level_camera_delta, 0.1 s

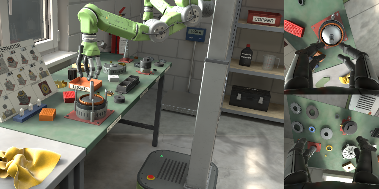R 60 371 2130, 0 100 0, -8 0 -100, 126, tips 18 -74 147, 18 74 147, -18 74 147, -18 -74 147. L -198 420 1288, 0 100 -1, 70 0 -71, 35, tips 19 26 146, 18 -26 147, -18 -26 146, -18 26 147. Base. Camera 614, 3 36 93, 100 -8 0

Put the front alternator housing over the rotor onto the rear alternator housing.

R500500500 L500498500500500500501t500501500i500499500m500500500r500500500 B500500500
